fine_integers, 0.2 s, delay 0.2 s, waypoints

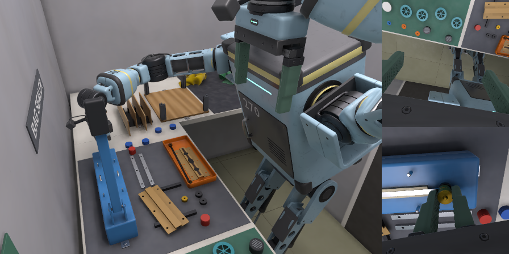R 594 -246 926, 0 -1 -100, 17 -99 1, 19. L 335 289 1344, 0 0 -100, 0 -100 0, 110. Base. Camera 592 634 1529, -31 -79 -53, -93 37 -1
59376,-24579,92591,31207,2689,19,1889,33462,28904,134401,-31407,-6,4,11000,0,0,0

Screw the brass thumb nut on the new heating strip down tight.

59415,-24588,92617,31209,2448,26,2985,33481,28934,134385,-31416,-2,-7,11000,-19,58,-3
